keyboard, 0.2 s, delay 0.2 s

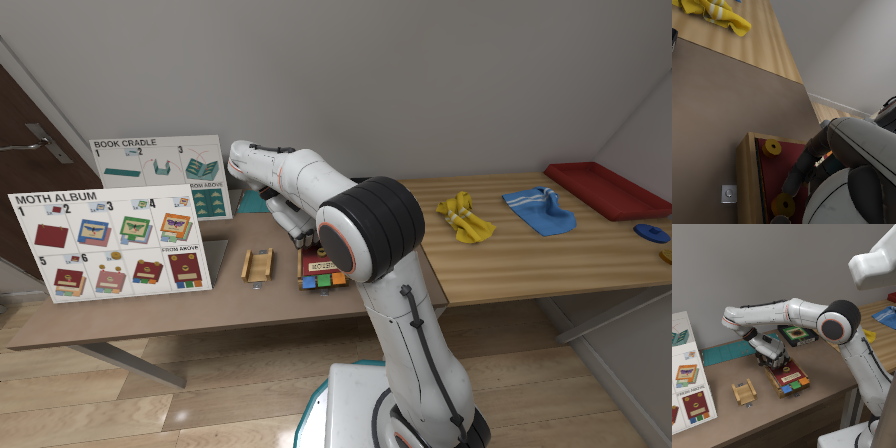R -86 535 460, 0 100 1, 89 1 -46, 11, tips 23 43 154, 25 89 156, 9 62 91, -13 58 81, -31 59 74. Base. Camera 594, 0 70 71, 100 0 0

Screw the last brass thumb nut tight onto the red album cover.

> f1 q15 z3 middle 0 0 7 ring 0 -1 3 little 0 -1 2
